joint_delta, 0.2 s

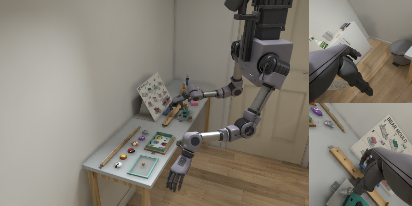R joints -12 15 102 -10 -53 26, 429 -403 87, 5 -14 -99, 95 -29 10, 26, tips 15 18 109, 23 75 109, 5 44 74, -11 40 66, -27 37 59. L joints 22 10 69 -15 -62 44, 591 425 118, 2 0 -100, -74 -67 -1, 96, tips 15 12 123, 26 -105 124, 5 -106 125, -16 -106 122, -40 -102 103. Torso joints 648. Base. Camera 813 1446 1048, -10 -90 -43, -99 12 -2

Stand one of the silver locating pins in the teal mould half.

R578417420422545412499t500500500i500500500m500501499r500500500l500500500 L500500500501500500500 B500500500
